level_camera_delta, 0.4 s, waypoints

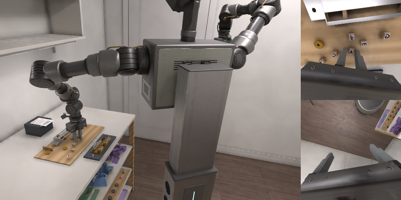R 482 251 1386, 0 100 0, -96 0 -30, 110. L -405 713 1034, 0 100 0, 53 0 85, 24. Base. Camera 742, 2 39 92, 100 -4 0

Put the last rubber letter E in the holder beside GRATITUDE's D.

R500500500 L499474503500498500504 B500500500
